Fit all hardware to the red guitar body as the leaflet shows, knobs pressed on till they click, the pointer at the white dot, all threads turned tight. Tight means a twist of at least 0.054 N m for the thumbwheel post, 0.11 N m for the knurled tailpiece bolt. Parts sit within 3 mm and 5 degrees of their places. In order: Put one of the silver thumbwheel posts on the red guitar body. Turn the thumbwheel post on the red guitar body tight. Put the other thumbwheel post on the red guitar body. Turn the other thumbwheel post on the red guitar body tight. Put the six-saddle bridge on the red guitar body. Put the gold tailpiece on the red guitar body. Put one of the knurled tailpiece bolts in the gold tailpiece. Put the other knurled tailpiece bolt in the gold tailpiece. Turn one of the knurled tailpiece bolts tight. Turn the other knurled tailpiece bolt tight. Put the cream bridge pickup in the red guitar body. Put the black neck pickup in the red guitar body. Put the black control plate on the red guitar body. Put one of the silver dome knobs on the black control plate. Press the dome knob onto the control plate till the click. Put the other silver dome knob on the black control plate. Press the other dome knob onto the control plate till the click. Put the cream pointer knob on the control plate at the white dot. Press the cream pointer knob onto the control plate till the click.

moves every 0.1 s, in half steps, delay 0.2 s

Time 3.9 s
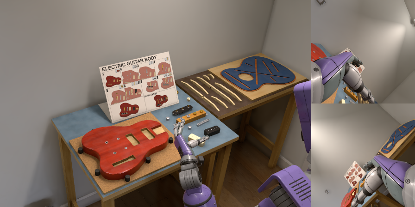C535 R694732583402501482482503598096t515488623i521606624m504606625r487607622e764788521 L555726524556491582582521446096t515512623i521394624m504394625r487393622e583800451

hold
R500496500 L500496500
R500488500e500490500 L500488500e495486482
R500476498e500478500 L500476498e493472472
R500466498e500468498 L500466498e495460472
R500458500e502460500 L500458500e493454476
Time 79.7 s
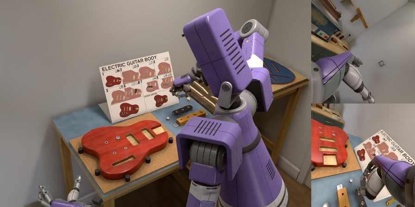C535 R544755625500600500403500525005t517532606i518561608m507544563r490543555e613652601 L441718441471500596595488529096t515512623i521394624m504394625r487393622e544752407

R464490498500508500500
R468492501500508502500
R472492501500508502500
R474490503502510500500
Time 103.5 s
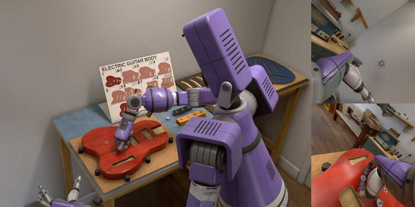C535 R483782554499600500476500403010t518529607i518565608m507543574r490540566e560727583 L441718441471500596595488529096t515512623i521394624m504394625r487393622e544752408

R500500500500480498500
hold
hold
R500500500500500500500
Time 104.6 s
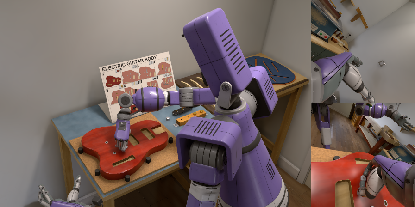C535 R483782554500600500489500401007t518531607i518562608m507543574r490540566e554725580 L441718441471500596595488529096t515512623i521394624m504394625r487393622e544752408

R500502500500542500500t500503498i500497498m500500498r500501498
R502502504500566500500t501507497i501496497m500500497r500500497
R502500504500588500500t501506498m500500497
R502500502500596500500t501506498i501494498m500500497r500500497
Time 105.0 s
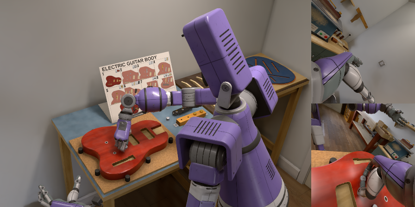C535 R483782554500600500466500406006t517531606i518561607m507544573r490540565e563728584 L441718441471500596595488529096t515512623i521394624m504394625r487393622e544752408

R502500500500594500500m500500497r500500497
R502500500500598502500m500500497
R502502500500598502500m500500497r500500497
R502502500500596502500
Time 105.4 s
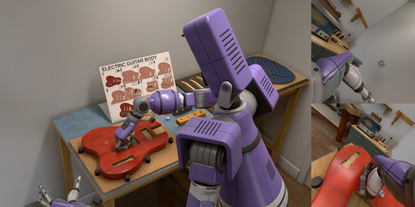C535 R484782555501600500409501459005t517532606i518561608m507544569r490540560e575733588 L441718441471500596595488529096t515512623i521394624m504394625r487393622e544752408

R502500498500596500500m500500497r500501497
R500500498502598500500
R500500498502600500500m500500497e469542431
R500500498502598500500i501494497m500501498r500501499
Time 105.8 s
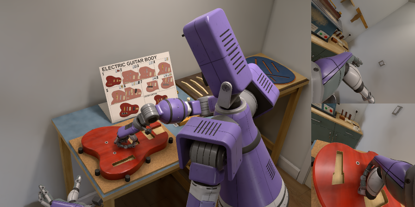C535 R484782555500600499402501521005t517532606i518561608m507544566r490541558e576743578 L441718441471500596595488529096t515512623i521394624m504394625r487393622e544752408

R500500498502598500500
R500500498502598498500e441514417
R500500498502594498500m500501499r500501499
R500500498502576498500
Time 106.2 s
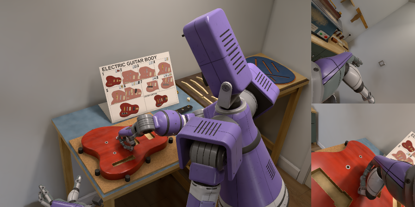C535 R485782554499600499442500582006t517532606i518561608m507545564r490542556e566748562 L441718441471500596595488529096t515512623i521394624m504394625r487393622e544752408

R498500498502554498500
R498500498502530498500
hold
R498500500500502498500
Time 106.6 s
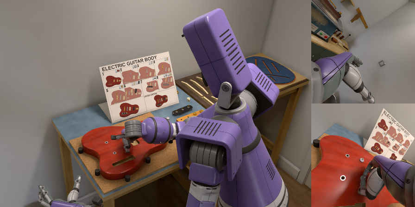C535 R485782554500600500489500599006t517532606i518561608m507545563r490543556e559748551 L441718441471500596595488529096t515512623i521394624m504394625r487393622e544752407

hold
Rt502504498i501495497
Rt500501499i500498499
R498500500500494500500t500499500i500501500
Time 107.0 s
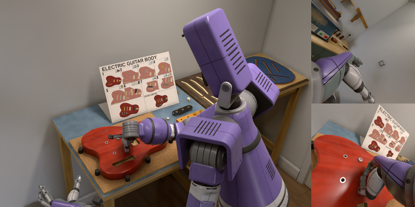C535 R485782554500600500492500600006t517532606i518561608m507545563r490543556e558748551 L441718441471500596595488529096t515512623i521394624m504394625r487393622e544752407

R498500502500476500500t500498500
R498500502500456498500t500497500i500502500e524502539
R500502502500432498500i500503500
R500502502500412498500t500498500
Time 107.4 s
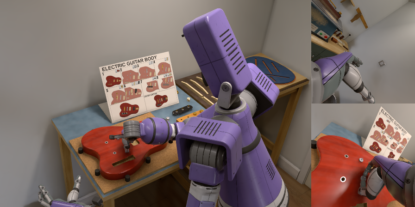C535 R485782554499600500479500598008t517530606i518562608m507545563r490543556e561748555 L441718441471499596595488529096t515512623i521394624m504394625r487393622e544752408

R500502502500400500500e558486587
R498500502498398500500
R498500500498398500500t500501500m500499504r500499504
R498500500498400500500m500498507r500497506
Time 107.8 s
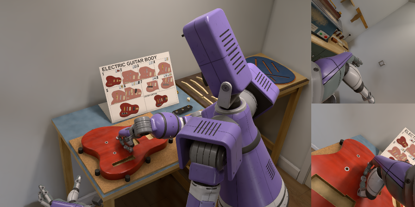C535 R484782555500600501418500557012t517528606i518565608m507545563r490543556e573746572 L441718441471499596595488529096t515512623i521394624m504394625r487393622e544752408

R498498500498400500500m500498507r500497506
R498500500498402500500m500500506r500499505
R498500502498402500500t501500500m500500504r500500504
R498500502498404500500m500500503
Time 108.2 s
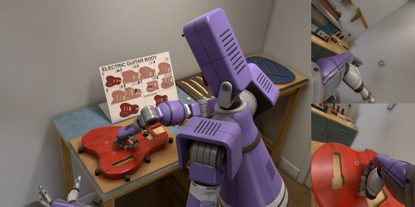C535 R484782554501600501400501495010t517529606i518565608m507543570r490540562e577736585 L441718441471500596595488529096t515512623i521394624m504394625r487393622e544752408

R496498500498404500500r500500502
R496498500498402500500
R498500498498402500500
R498498496498402500500m500500501
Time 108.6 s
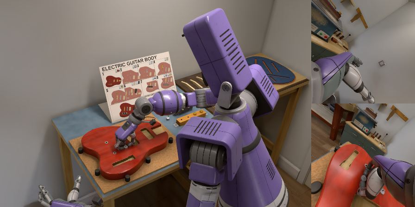C535 R484782554500600501428501430010t518529606i518565608m507543573r490540565e569728588 L441718441471500596595488529096t515512623i521394624m504394625r487393622e544752408

R498498496498424500500
R500498498498450500500
R502500498500474498500
Rr500500501
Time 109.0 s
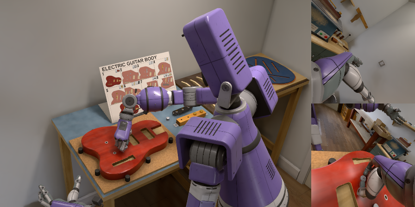C535 R483782554499600500483499402010t518529606i518565608m507543574r490540565e556724581 L441718441471500596595488529096t515512623i521394624m504394625r487393622e544752408

hold
hold
Rt500502500i500498500
R498500500500502500500t500505500i500495500
hold
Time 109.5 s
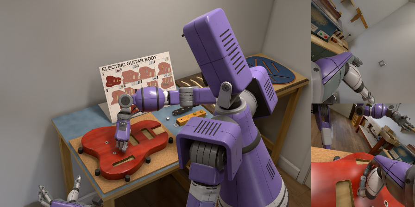C535 R484782554500600500490500401010t518529606i518565608m507543574r490540566e554724580 L441718441471500596595488529096t515512623i521394624m504394625r487393622e544752408

R500500500500506500500t500499500i501495500
R500500500500522500500t500500499i501499499
R500502500500542500500t500503498i501497498m500500499r500500498
R502502504500568500500t500507497i500496497m500500497r500500497
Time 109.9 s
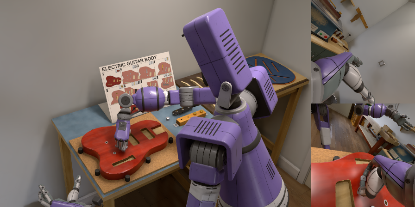C535 R483782554500600500482500402008t518529607i518561609m507543574r490540566e556725582 L441718441471500596595488529096t515512623i521394624m504394625r487393622e544752408

R502500504500586500500i500495497e572516541
R502500502500592500500t501506498i501494498m500500497r500500497
R502500502500592502500i501493497m500500497r500500497
R502500500500592502500m500500497
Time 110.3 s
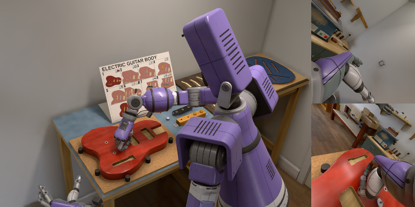C535 R484782554501600500430501429005t517532606i518561608m507543571r490540563e570728589 L441718441471500596595488529096t515512623i521394624m504394625r487393622e544752407

R502502500500594500500m500500497r500500497
R502502500500594500500
R502502500500594500500m500500497r500501497
R502500500502596500500
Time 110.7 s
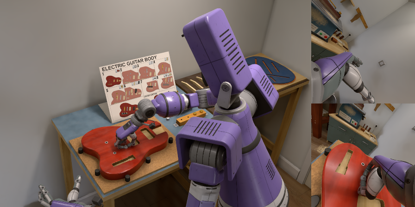C535 R484782555501600500402501482005t517532606i518561608m507543568r490540560e577735587 L441718441471500596595488529096t515512623i521394624m504394625r487393622e544752407

R502500500502600500500m500500497r500501498
R500500498502600500500
R500500498502598500500m500501498r500501499
R500500498502596500500
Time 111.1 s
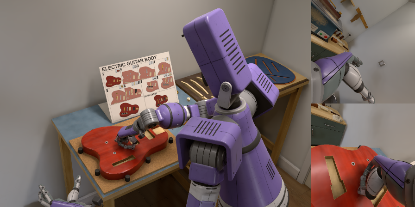C535 R485782555500600499415500552005t518532606i518561608m507543565r490541557e572745573 L441718441471500596595488529096t515512623i521394624m504394625r487393622e544752407

R500502498502594498500e441506419
R500500498502582498500m500501499r500501499
R500500498502560498500
R500500498500534498500
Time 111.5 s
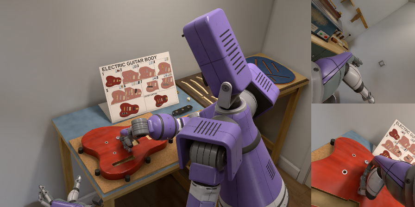C535 R485782554499600499470500595006t517532607i518561608m507544563r490542557e561747557 L441718441471499596595488529096t515512623i521394624m504394625r487393622e544752408

hold
hold
Ri501495497
R500500500500496498500t500502499i500498499
